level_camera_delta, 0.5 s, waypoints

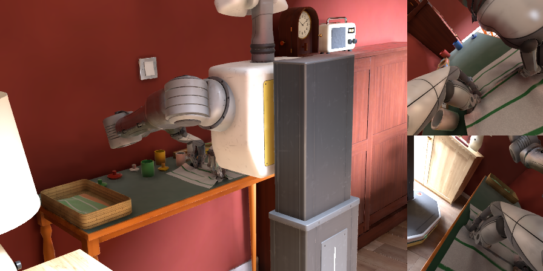R 43 580 1716, 0 100 -1, -76 -1 -65, 0, tips 19 50 132, 25 62 134, 5 53 135, -12 54 132. L -56 578 1834, 1 100 0, -76 1 -65, 0, tips 19 -51 133, 25 -63 135, 7 -52 135, -11 -52 132. Base. Camera 596, -1 24 97, 100 4 0

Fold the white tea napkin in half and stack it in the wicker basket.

R500480499500500500500t503527485i498486494m501489494r500500500 L500481499500500500500t504469482i497518492m498513493r500500500 B500501500
